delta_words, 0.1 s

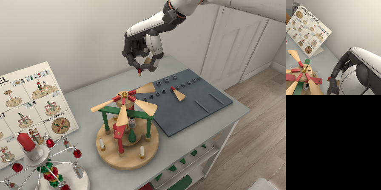R -3 349 497, -4 99 -10, -84 2 54, 0, tips 24 54 155, 26 78 157, 10 64 90, -14 61 80, -32 59 73. Base. Camera 644, 1 68 73, 100 -1 0

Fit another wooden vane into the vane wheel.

R left 16 up 2 near 17 tipnear 1 ccw 9 tipleft 1t501510495i502491495m500500500r500500500l501500501 B500500500
